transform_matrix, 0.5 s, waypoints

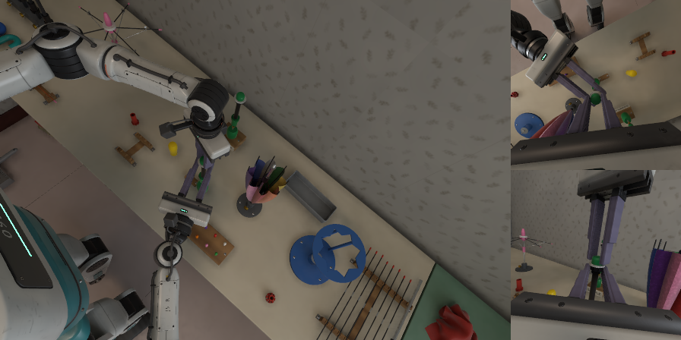R 511 17 201, 83 56 0, 56 -83 0, 27. L 509 14 238, 0 0 -100, 11 99 0, 25. Base. Camera 302 -236 935, 39 19 -90, 75 -63 19
right matrix: 0.003 0.564 0.826 0.511 0.004 -0.826 0.564 0.017 1.000 0.001 -0.005 0.201; gripper: 0.027
left matrix: -0.994 0.114 0.002 0.509 0.114 0.994 0.001 0.014 -0.002 0.001 -1.000 0.238; gripper: 0.025
base: 0.000 0.000 0.000

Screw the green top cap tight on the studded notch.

right matrix: 0.002 0.570 0.822 0.511 0.003 -0.822 0.570 0.017 1.000 0.001 -0.004 0.201; gripper: 0.054
left matrix: -0.993 0.122 0.002 0.508 0.122 0.993 0.001 0.015 -0.002 0.001 -1.000 0.238; gripper: 0.044
